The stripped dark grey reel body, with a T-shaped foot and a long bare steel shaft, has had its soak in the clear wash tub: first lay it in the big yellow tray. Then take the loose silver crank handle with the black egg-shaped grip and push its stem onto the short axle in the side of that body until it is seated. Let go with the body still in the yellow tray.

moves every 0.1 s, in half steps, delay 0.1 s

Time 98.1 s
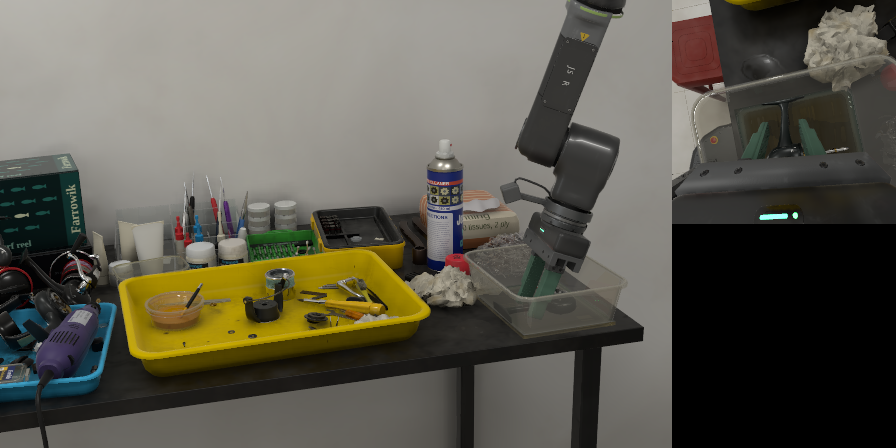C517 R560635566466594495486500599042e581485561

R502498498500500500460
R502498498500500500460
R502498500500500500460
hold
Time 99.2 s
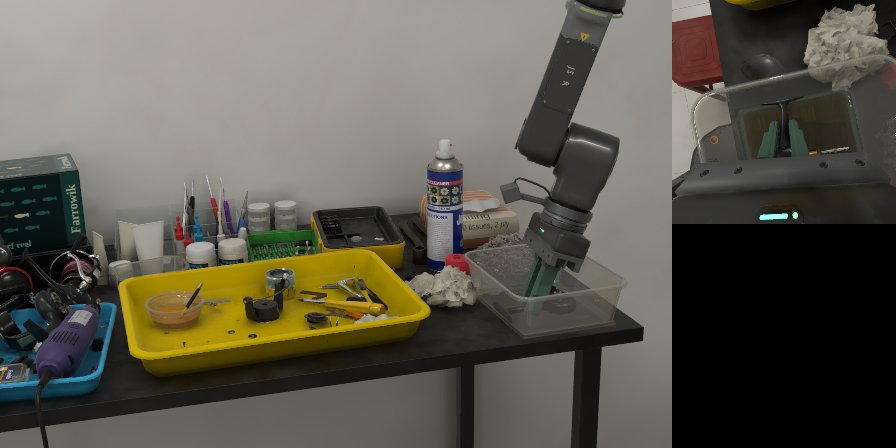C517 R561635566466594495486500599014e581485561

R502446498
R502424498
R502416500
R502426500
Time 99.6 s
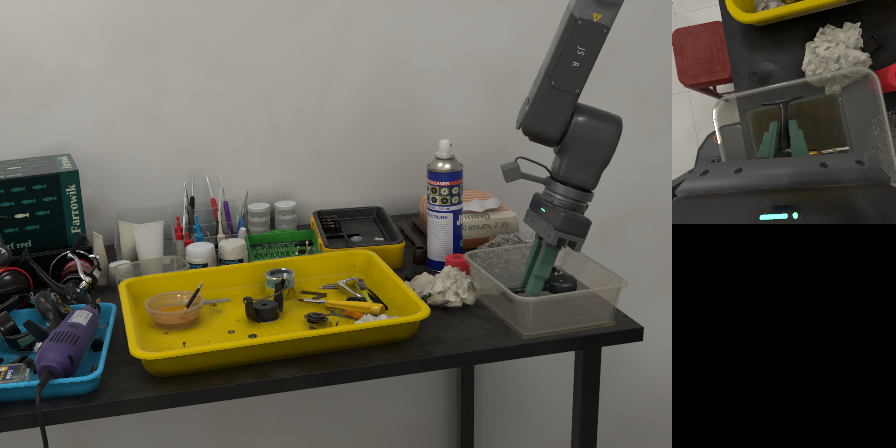C517 R560622566466594495486500599014e589473550

R502448498
R502474500
R502492500
hold
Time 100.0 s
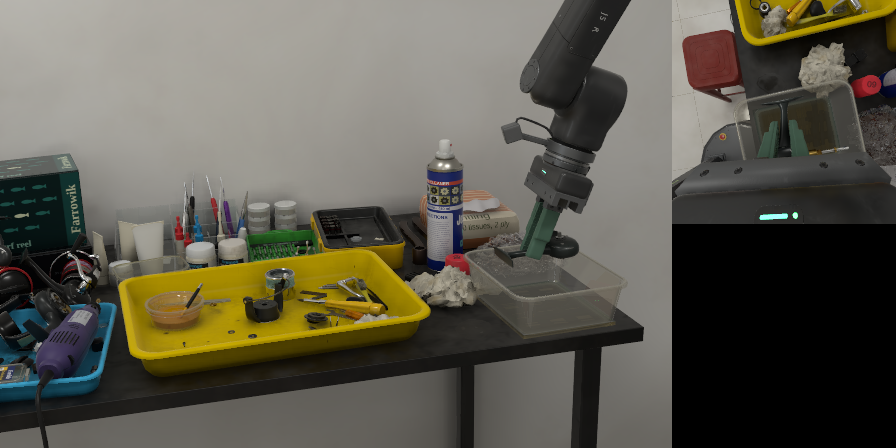C517 R561613566466594495486500599014e594468546

hold
R474498494502498500500
R441498488502496500500
R415498482500494500500
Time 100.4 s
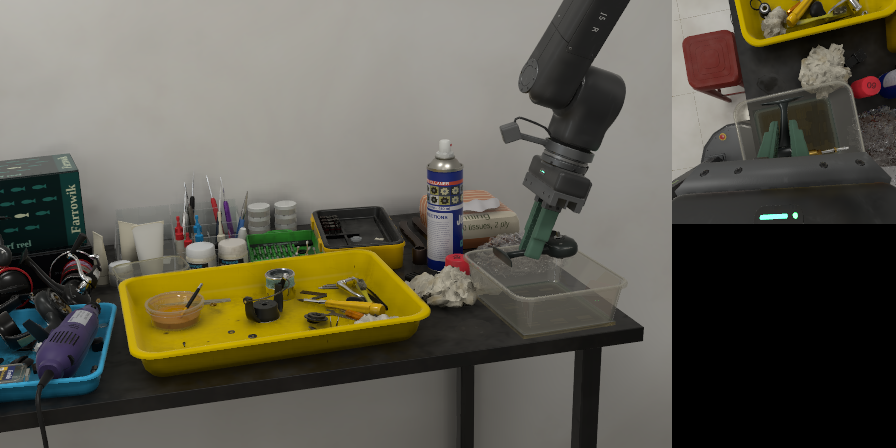C517 R556613565466594495485500599014e590469543

R400498479500492502500
R394500479500492502500
R394500479500494500500
R394500479500494500500
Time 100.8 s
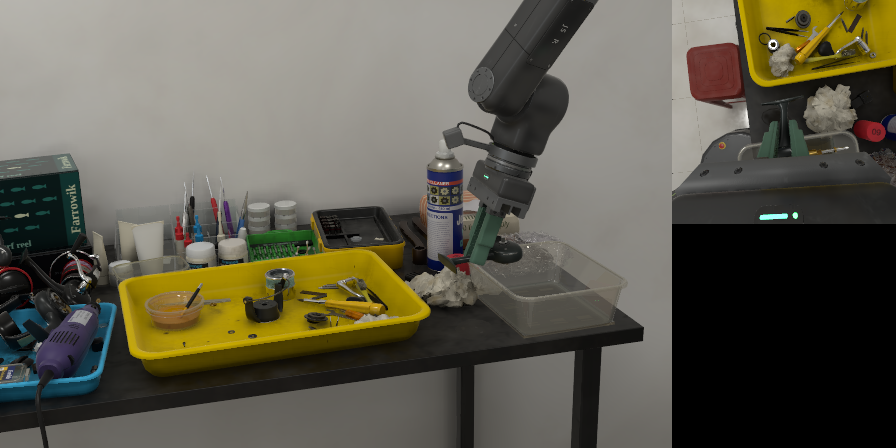C517 R531614561467594493479500598014e580474537

R394500479500492502500
R394500479500492502500
R394502479500492502500
R394502479502492502500
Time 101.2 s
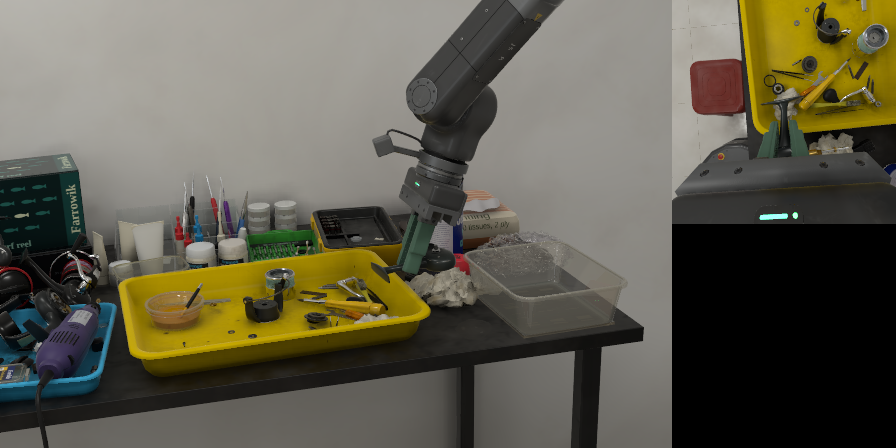C517 R511614556467594491474500596014e570481532

R394502479502494500500
R394502479500494500500
R394504479500492502500
R394506479500492502500
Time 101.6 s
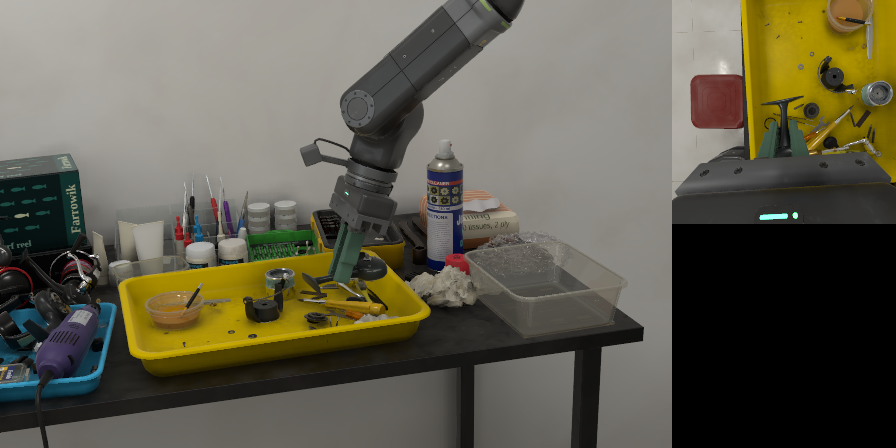C517 R487616552468594490469500595014e560492529

R394506479500494502500
R394506479500494502500
R398512479500492502500
R409534482500494502500
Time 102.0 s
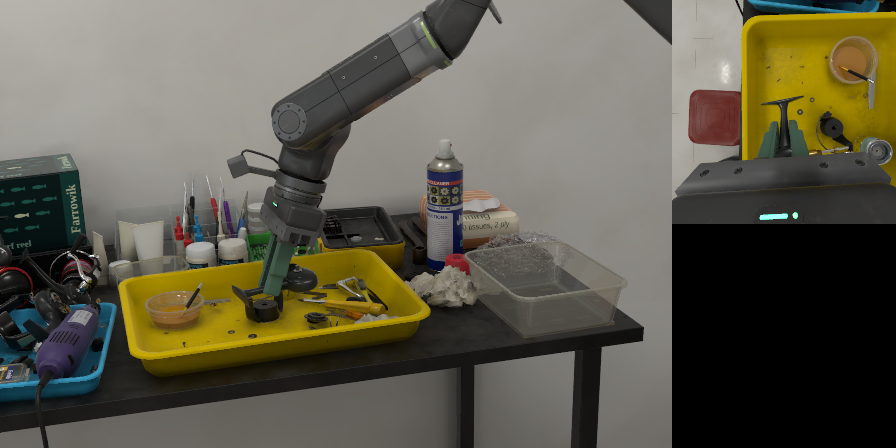C517 R464618547468594488464500593014e549508526

R425556485500496500500
R455564491500496500500
R484558499500498502500
R500538502
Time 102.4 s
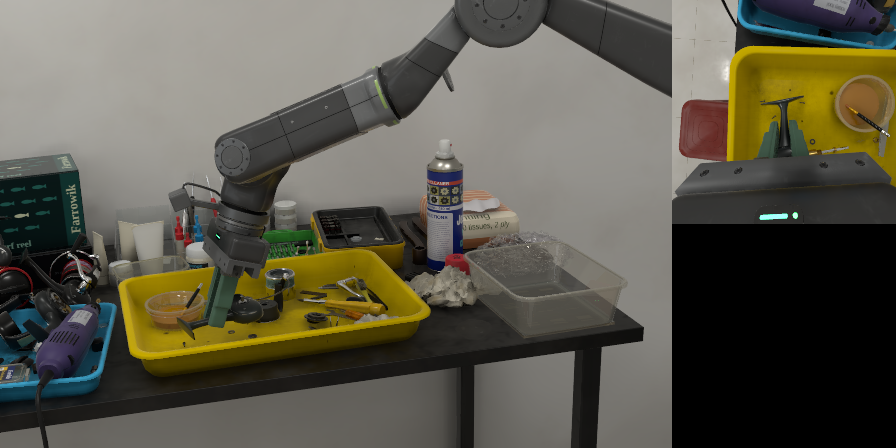C517 R450630545469594487460500592014e542526525

R502520500500500502521
R504508500
hold
hold
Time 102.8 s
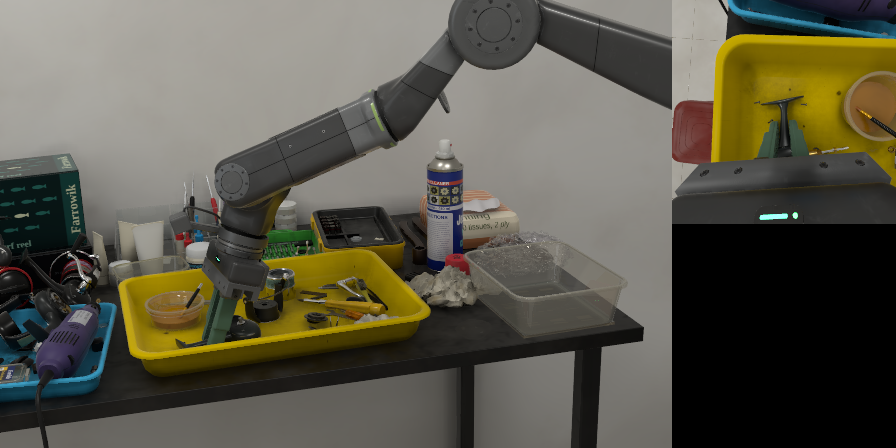C517 R450634545468594487460500592035e541528525

hold
hold
hold
hold
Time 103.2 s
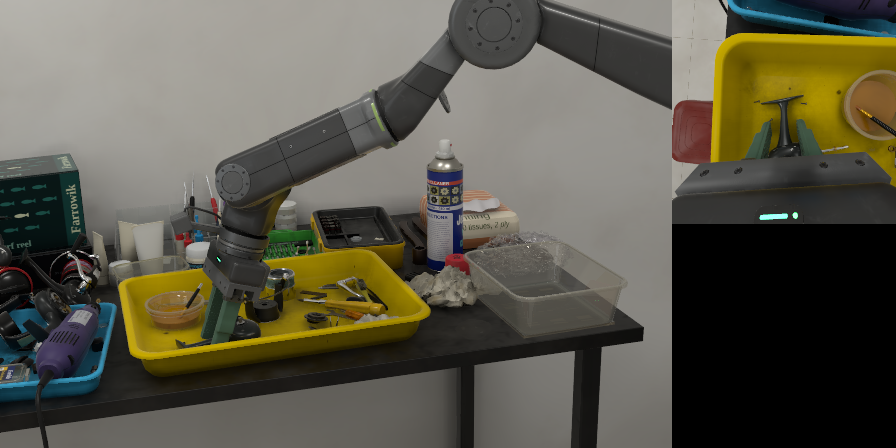C517 R450634545468594487460500592035e541528525

R510472503
R521446509502500498486
R534428522504496494500
R546432535505492488500
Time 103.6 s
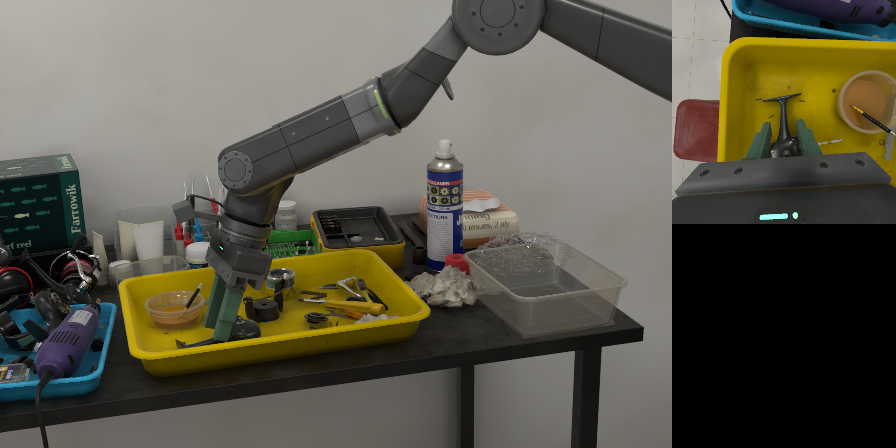C517 R453627546469594487460499592033e544519526

R553450551511490481500
R556472558514486477500
R556488564516484473500
R555492567516484473500
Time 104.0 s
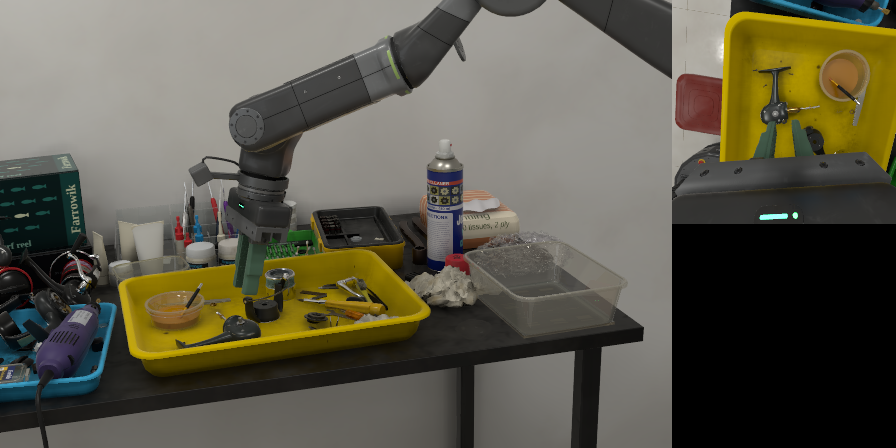C517 R464618558484598493452498588021e547514530

R556496564518484473500
R556496564518484473500
R554498565518484473500
R555500567518484475500
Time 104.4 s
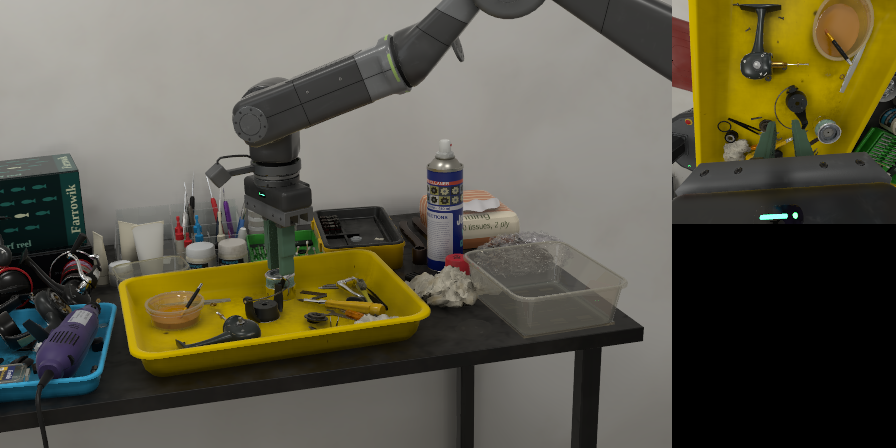C517 R475617572504600505441498581021e547516534

R557502568520484475500
R557504568520484475500
R554508565520482477500
R550512561519484479500
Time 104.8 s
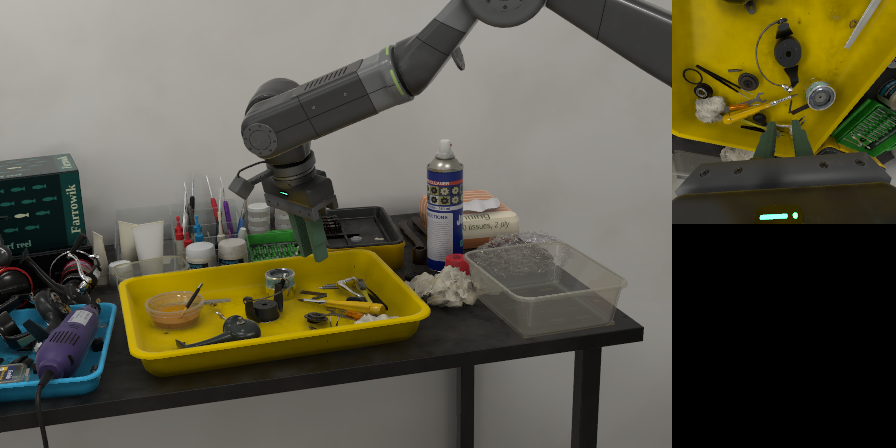C517 R487618587521596521431499573021e547518538

R535524542515490483500
R517532521509494489500
R506522506506496496500
hold
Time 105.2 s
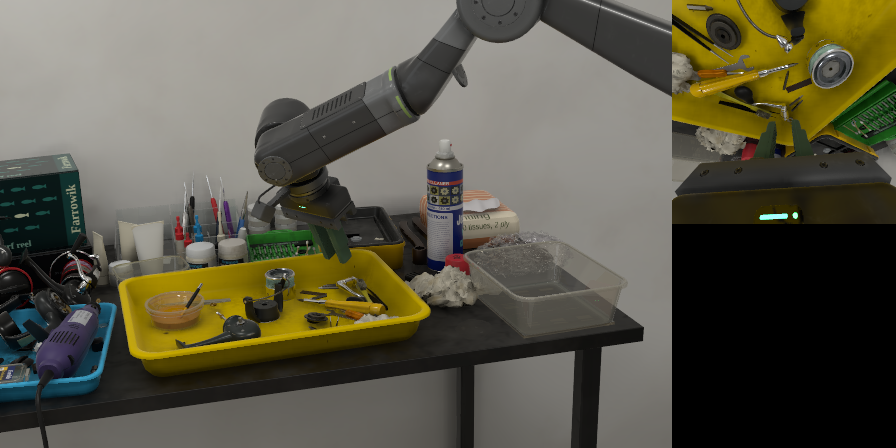C517 R493624595529591531426501567021e546523540

hold
hold
R506516504
R513534511
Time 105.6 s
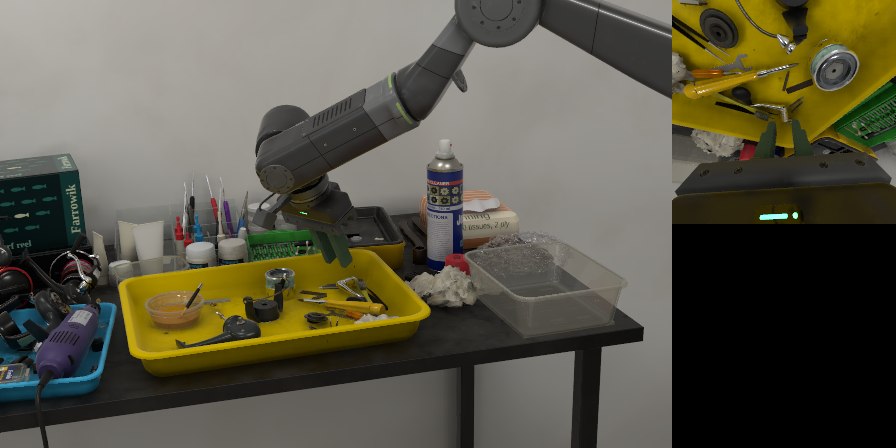C517 R493624595529590532426500567021e546524540

R515542515
R515536513
R511526509
R508514505
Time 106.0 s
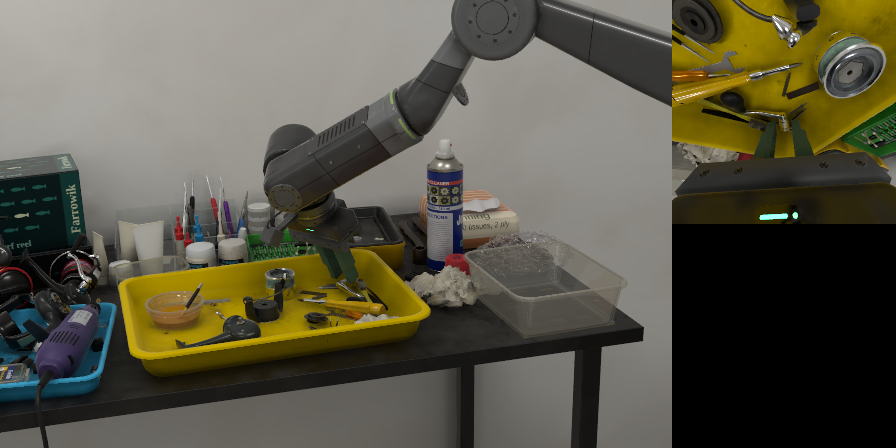C517 R496633598529590532426500567021e545529542

R506506502
hold
hold
R502498498500498500478
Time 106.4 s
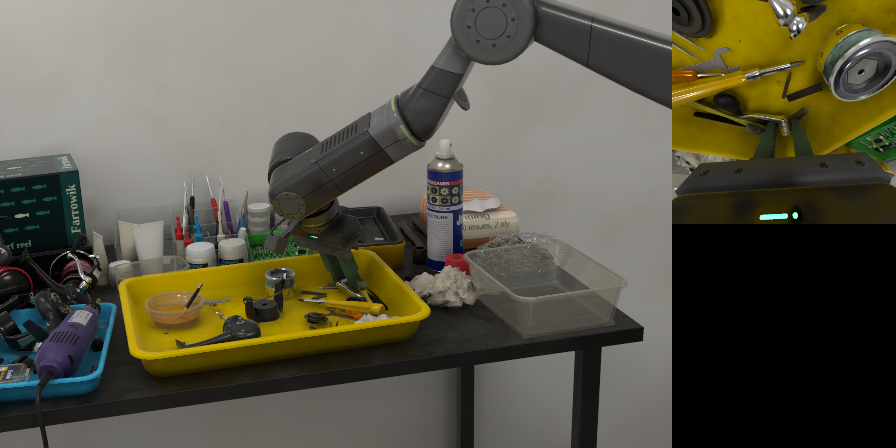C517 R497635599529590532426500567021e545529543

hold
hold
hold
hold
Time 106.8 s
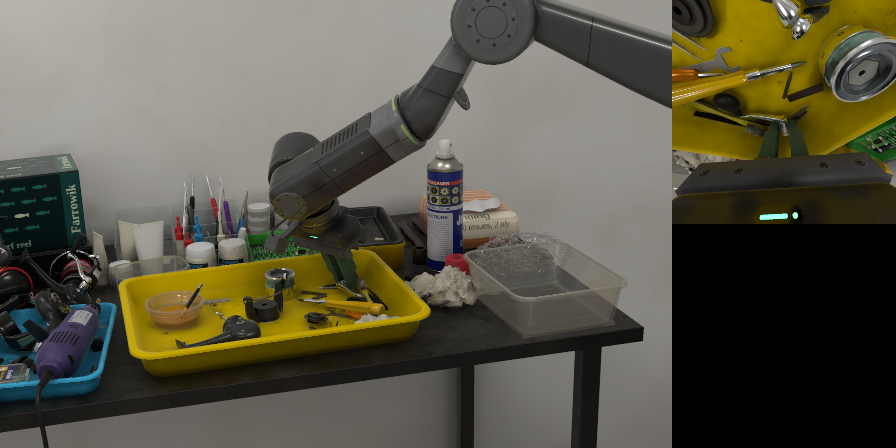C517 R497635599529590532425500566013e545529542

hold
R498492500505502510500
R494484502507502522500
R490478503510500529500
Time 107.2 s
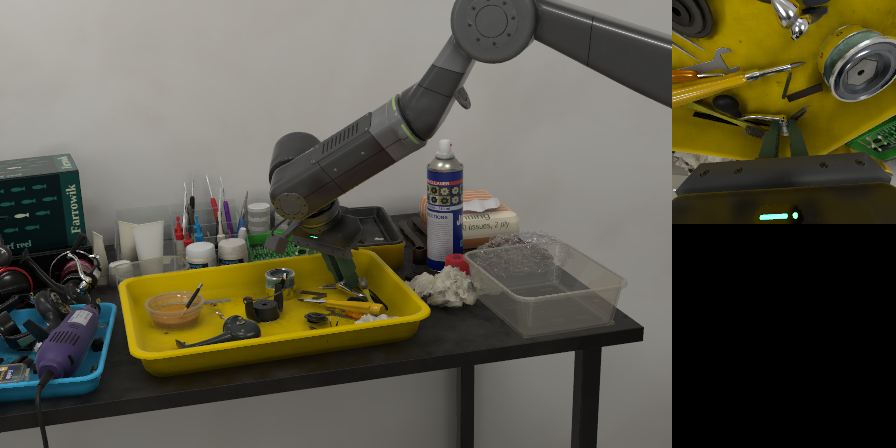C517 R496634599525591534426495567013e546524542

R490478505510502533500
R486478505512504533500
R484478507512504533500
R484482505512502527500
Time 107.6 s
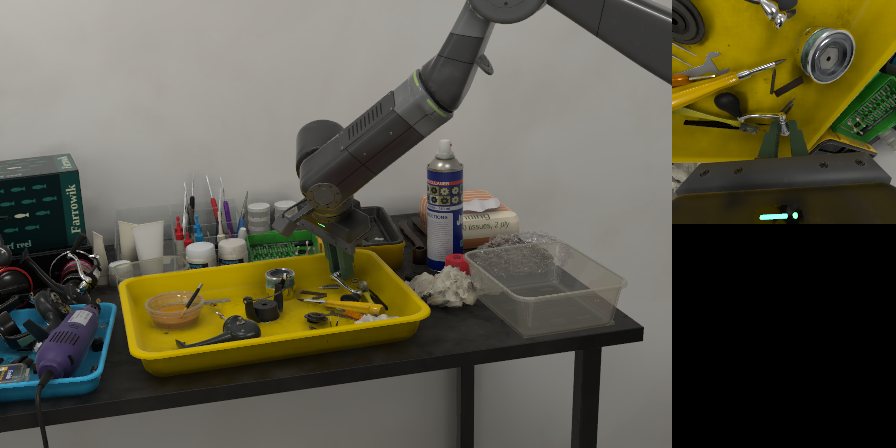C517 R493630600503591541431472567014e550514542

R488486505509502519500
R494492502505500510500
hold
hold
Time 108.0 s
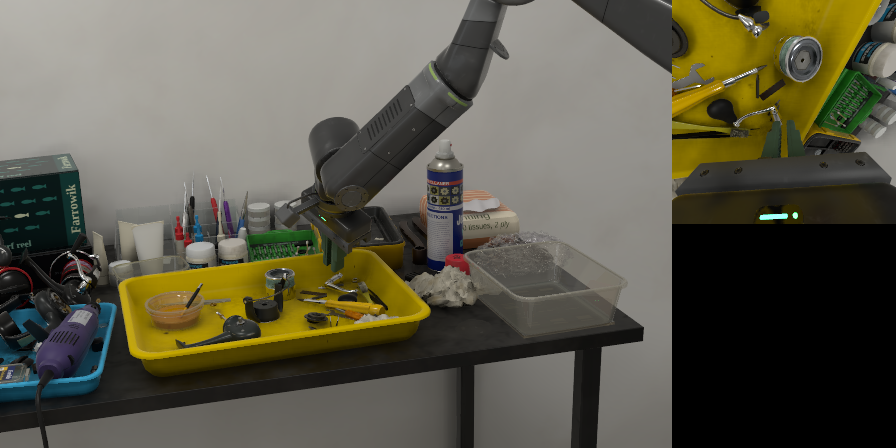C517 R491627601493588546436461566000e551512542

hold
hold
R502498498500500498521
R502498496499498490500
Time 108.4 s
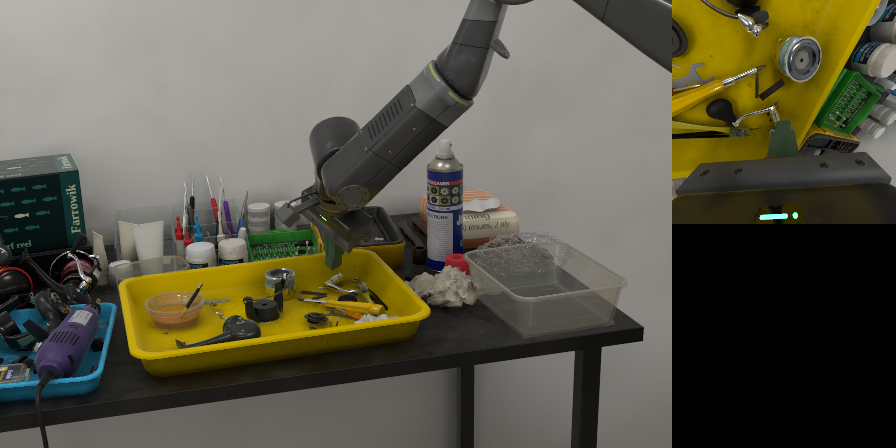C517 R491627601493589546436461566000e551512542

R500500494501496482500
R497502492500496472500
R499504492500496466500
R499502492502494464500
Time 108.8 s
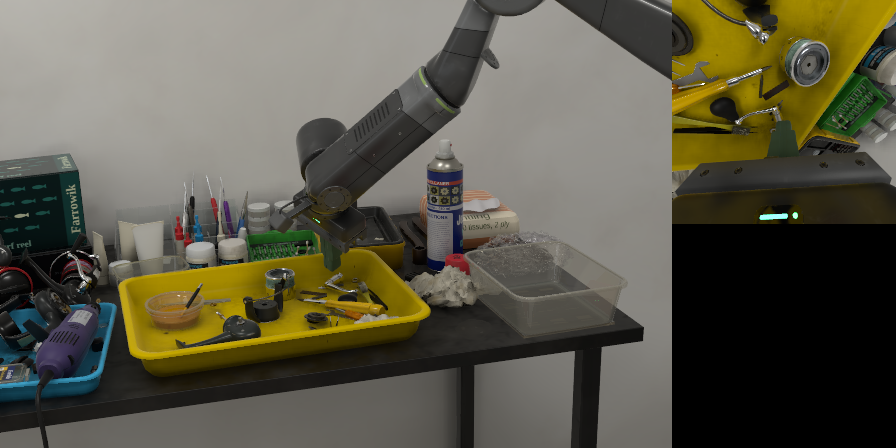C517 R490628600507589546428472564004e548519540

R499500492502494464500
R497500492502494464500
R500502494500496466500
R506512502500496476500
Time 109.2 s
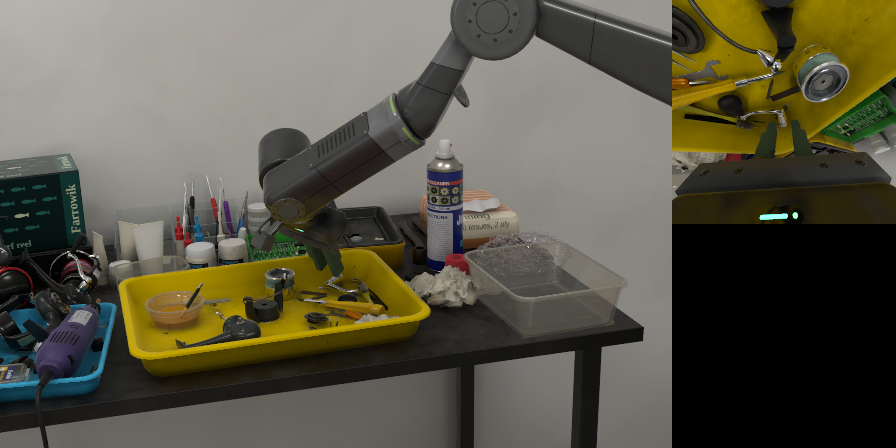C517 R489629599528584547421493560021e543533537

R513522511501498488500
R513524515
R509518511500500498500
R506508506
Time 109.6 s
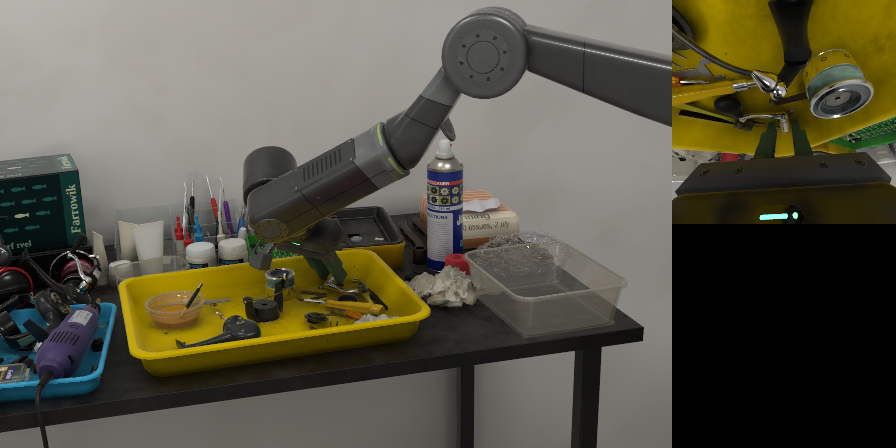C517 R491633601535581547420500560021e542540539

hold
hold
R502498498500500502479
hold
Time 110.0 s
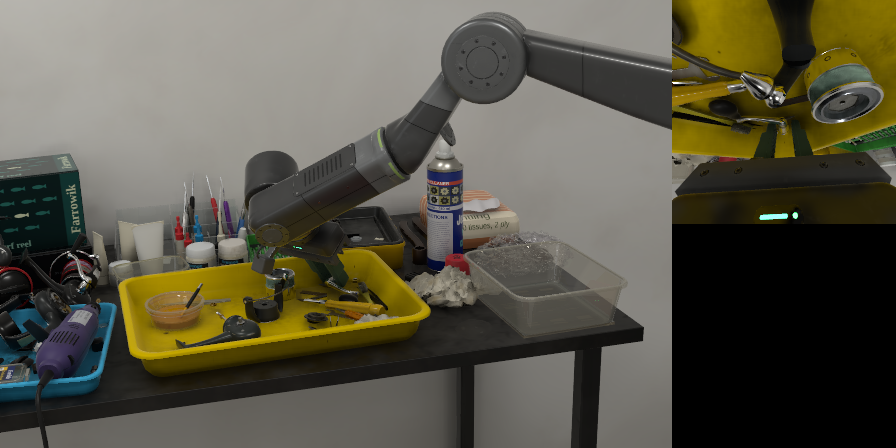C517 R492634601535581547420500559021e542539539

hold
hold
R502500500
hold
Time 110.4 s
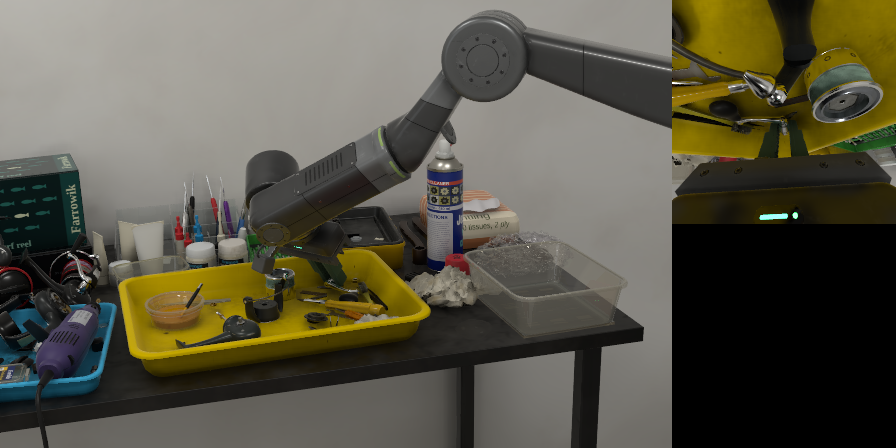C517 R492634601535581547420500559013e542539539

hold
hold
R502482500
R502462500
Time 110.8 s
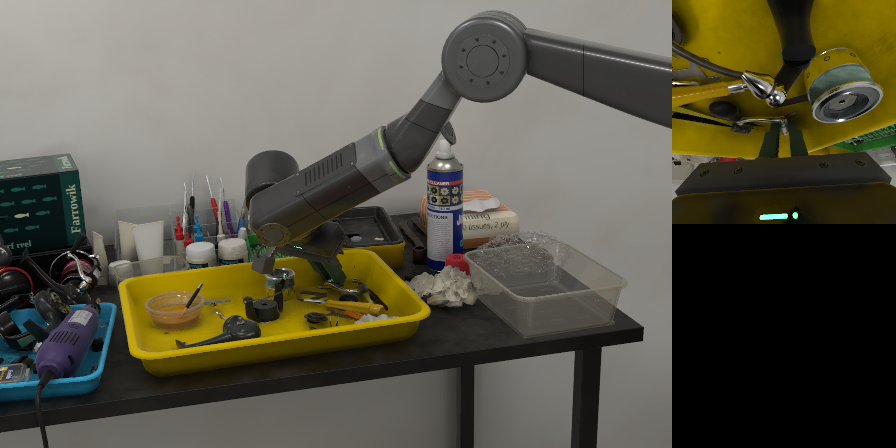C517 R492634601535581547420500559013e542538539

R502442500
R504438498
R502448498
R502462498
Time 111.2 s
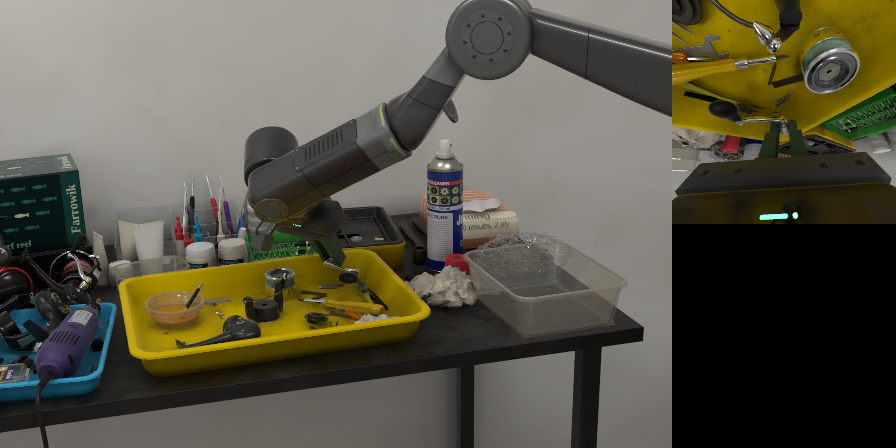C517 R492622601534581547419499559013e544530539

R502480500
hold
hold
R502498498
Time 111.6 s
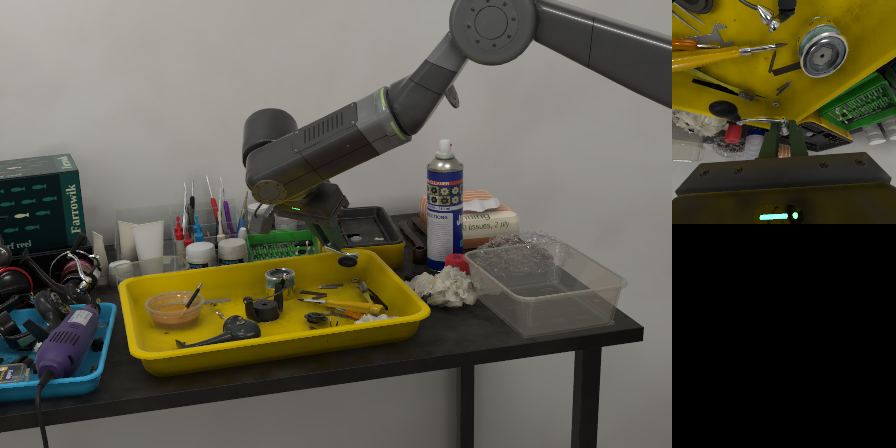C517 R492619602535581547420500559013e544529539

R502496496
R495496486492502507500
R488496477485504513500
R484494467479508519500
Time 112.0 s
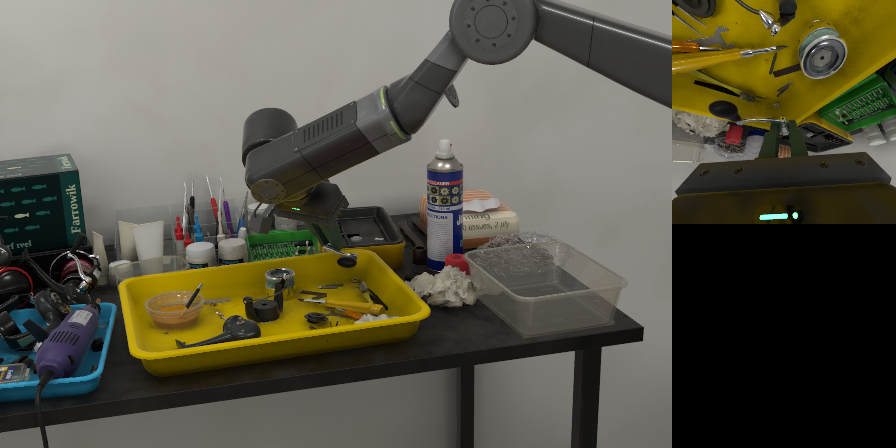C517 R490619600533584544420499560013e545526538

R481492459476510524500
R479492457472508526500
R477492457472508526500
R477494457474508526500
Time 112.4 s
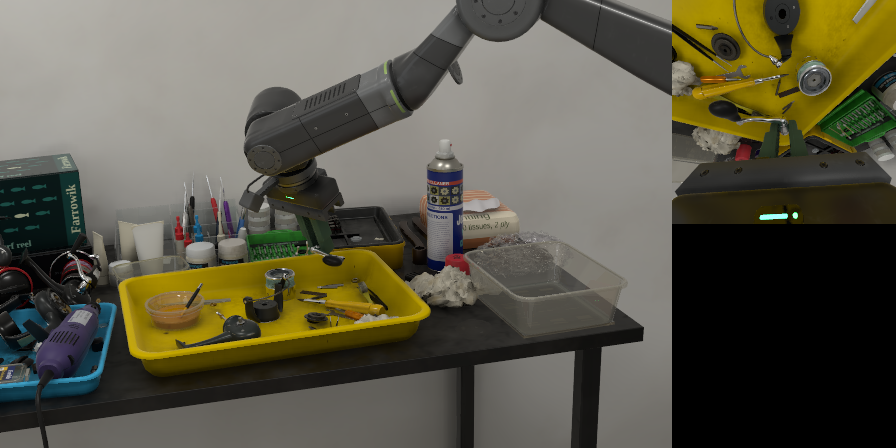C517 R486618591519595526424498565013e547519539

R475494458474508526500
R475492458474508528500
R477494457474508528500
R477492457474508528500
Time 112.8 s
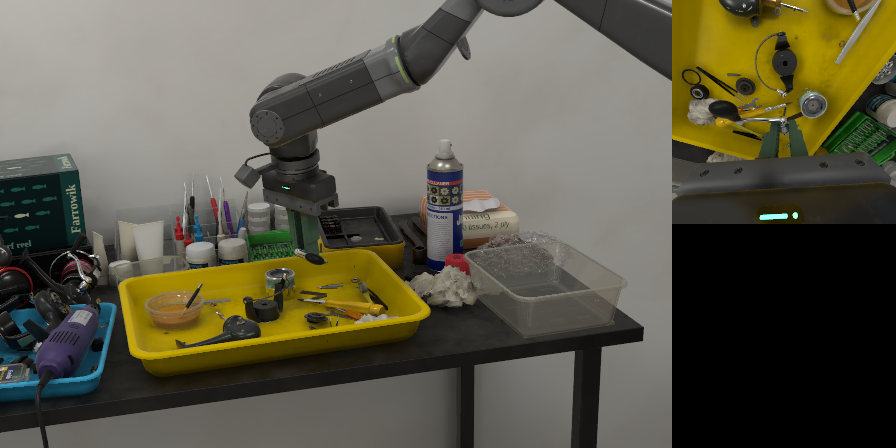C517 R479617581498600504430496571013e551512539

R477494457474508526500
R475492458474508528500
R475494458474508528500
R475494458476508528500
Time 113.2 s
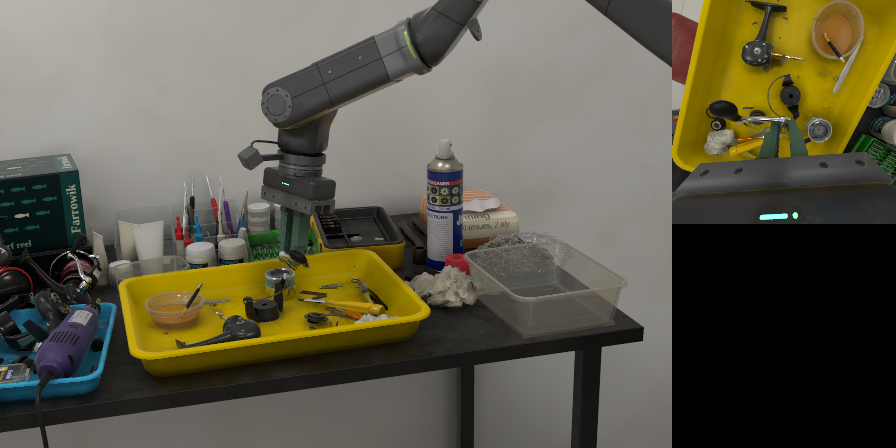C517 R474617573480597487435497576013e553508541

R475494458476508530500
R475496458476508530500
R475496460476508530500
R475496460476508530500
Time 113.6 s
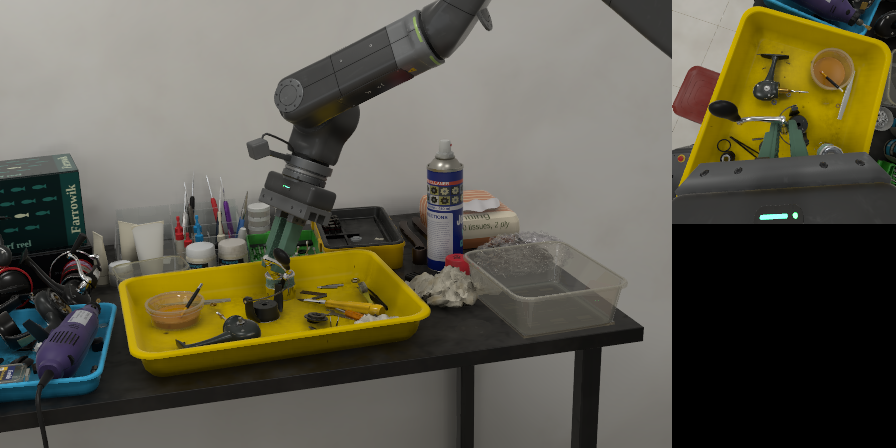C517 R468616564459587473440497580013e555506543

R477494459476508530500
R477496459476508530500
R477498459476508530500
R477502461478508530500
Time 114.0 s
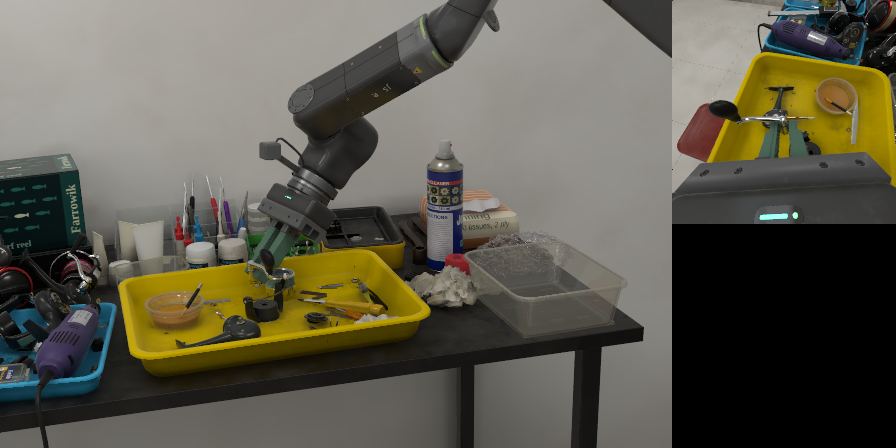C517 R463615556440570462446499584013e555507545

R480506465480508529500
R489520479484506523500
R499530490489504517500
R504522498495502510500
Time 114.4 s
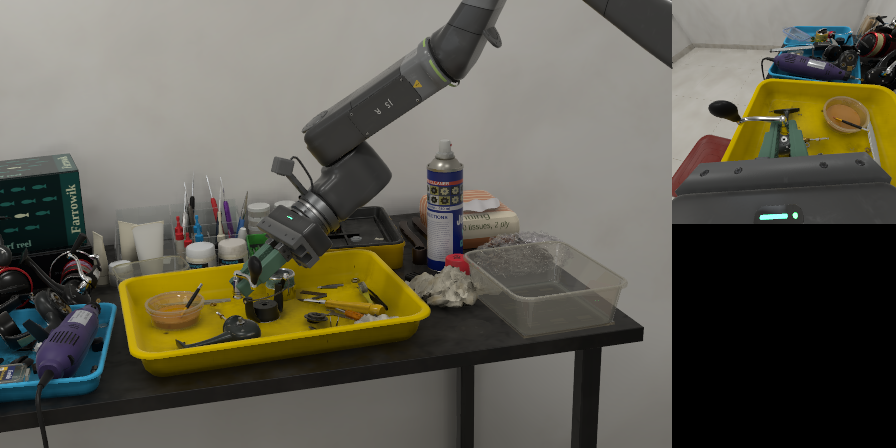C517 R459619550426552458451501587013e554513549

R504508500
hold
hold
hold
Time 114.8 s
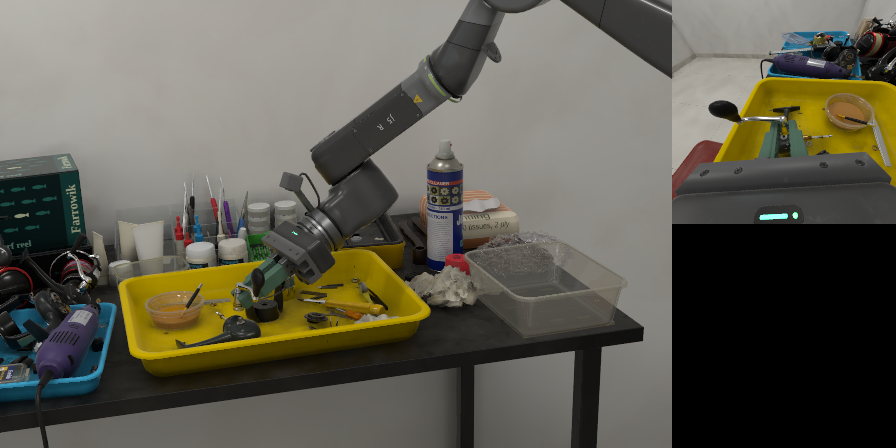C517 R459621550424550458452501587013e553515550

hold
R502502496498500500500
R504508496
R506510496
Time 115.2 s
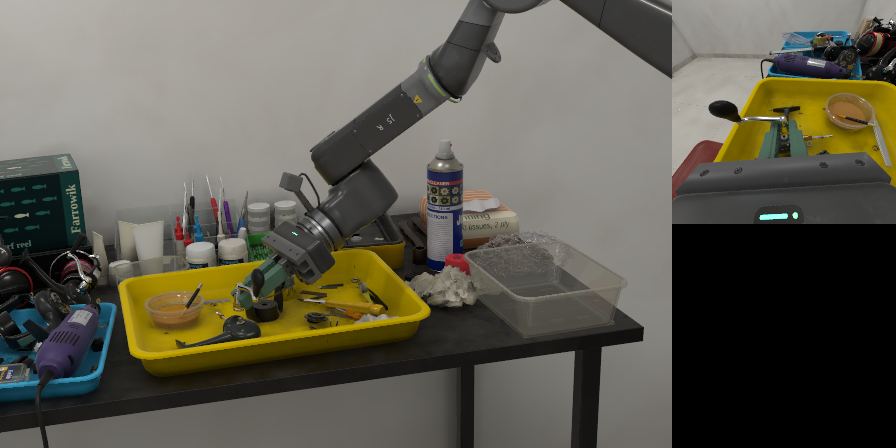C517 R459622550424549457452501587013e553516550

R506510496498500500500
R504506498
R502504500
R502502500
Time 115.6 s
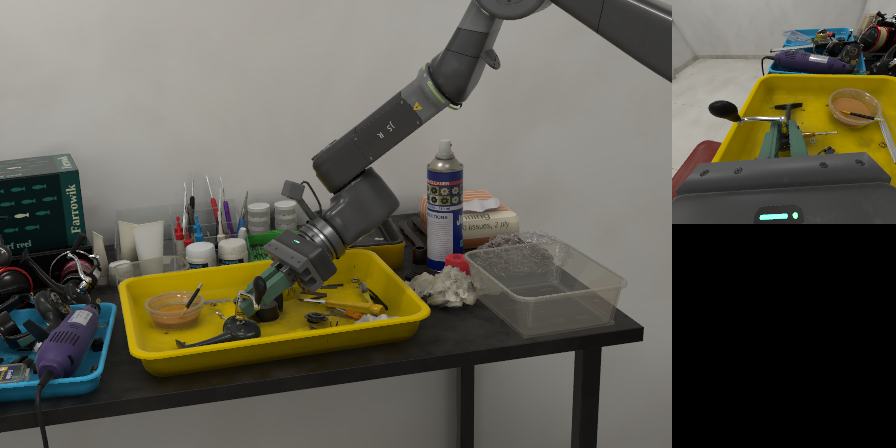C517 R459624549424549457452502587013e553517551

R502502498
R500502498502500498500
R500504498504500496500
R500502496505500492500
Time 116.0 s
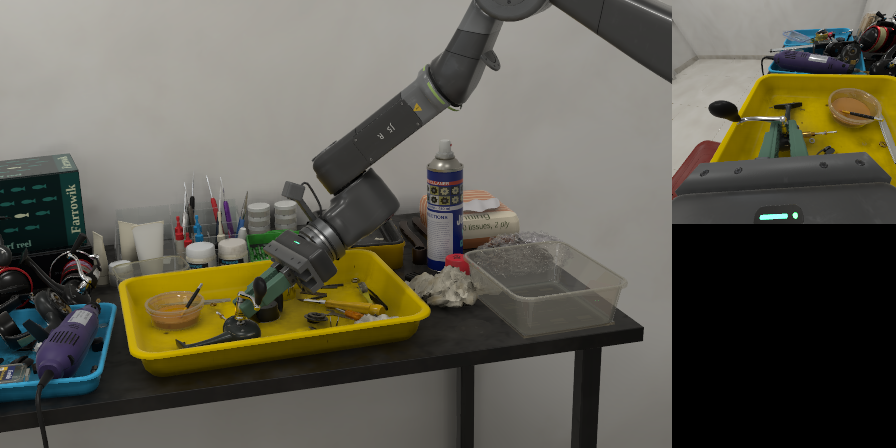C517 R459625549425550457452502587013e552517550

R500498496507500485500
R500498498511500481500
R500500498513500481500
R502502498511500483500
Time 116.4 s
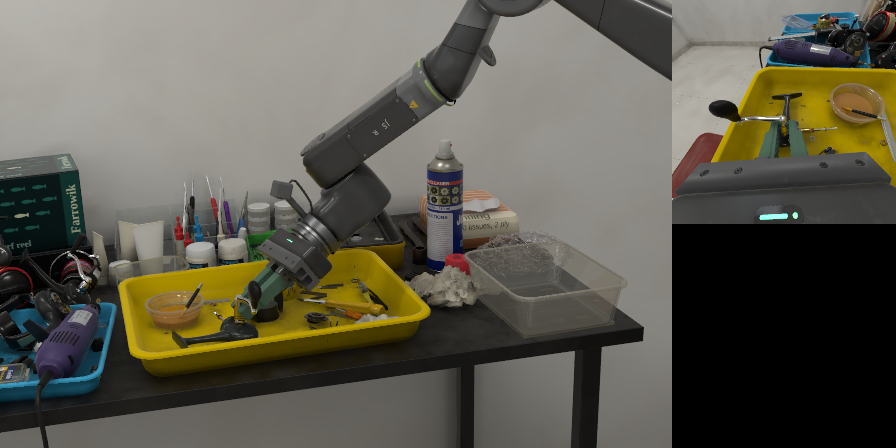C517 R459625549431560460451502587013e552514545

R502502500509500485500
R502502500505500490500
hold
hold
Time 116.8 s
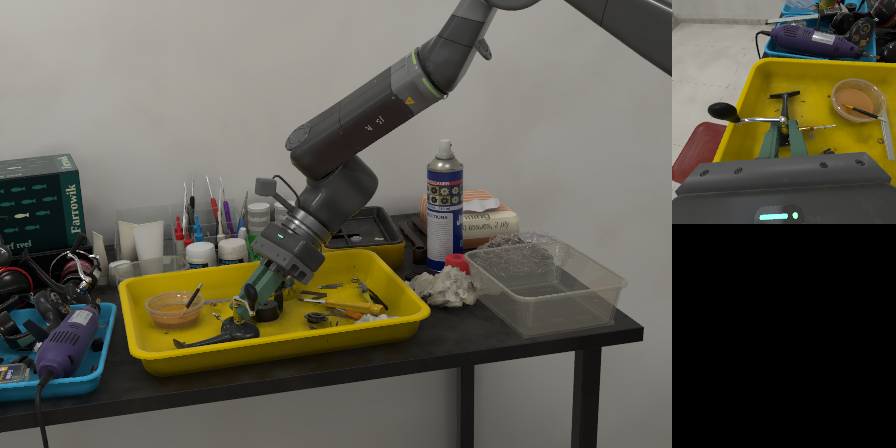C517 R459625549437568463451502587013e551513542

hold
R504506500
R504510500
R504514502
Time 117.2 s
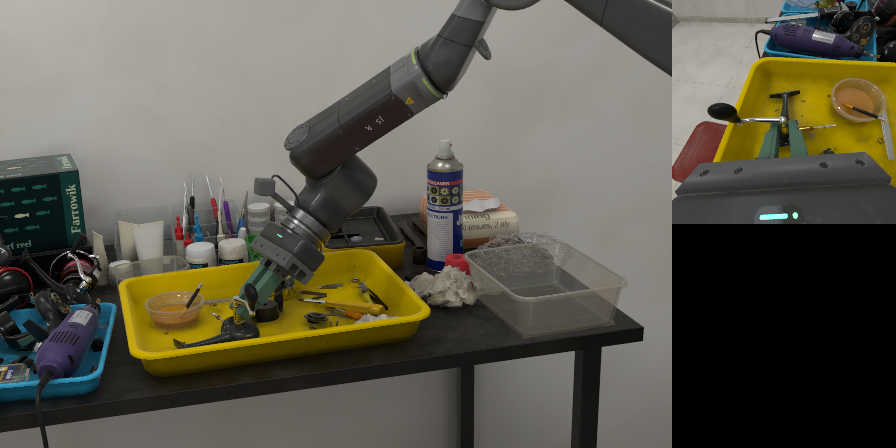C517 R459625549436568463451502587013e551513543

R504518502
R504522500
R504524500
R502526500
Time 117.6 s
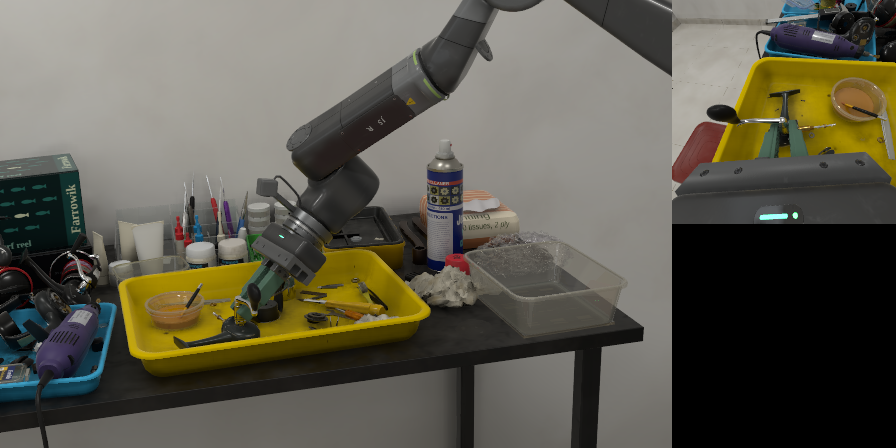C517 R459626549436567463451502587013e551514543

R502524500
R504524502
R504524502
R500500500500500498500
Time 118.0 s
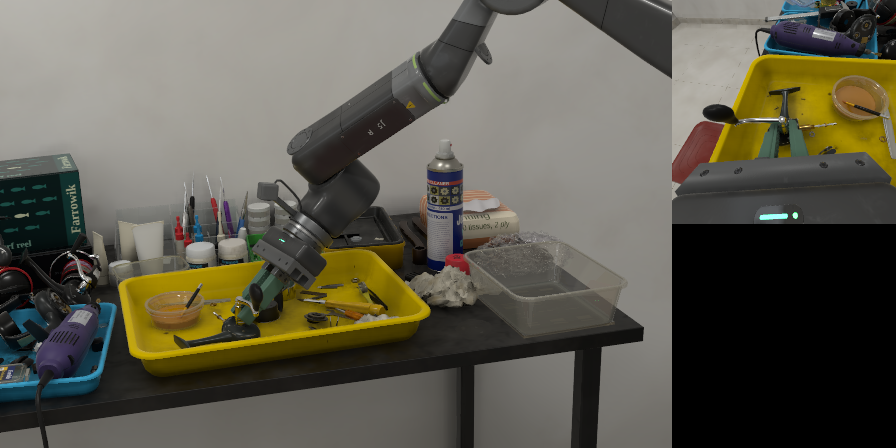C517 R459627549436567463451501587013e551515543

hold
hold
hold
hold
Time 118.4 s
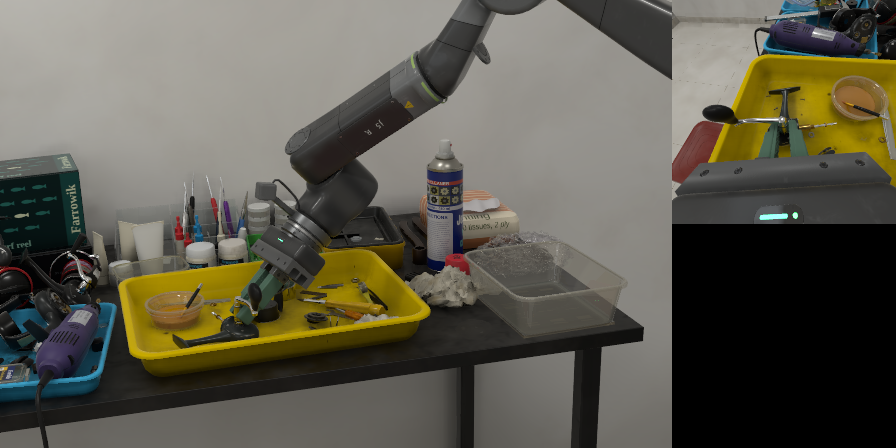C517 R459627549436568463451501587013e551514543

hold
R504498498500500498500
R504496498
R502494498
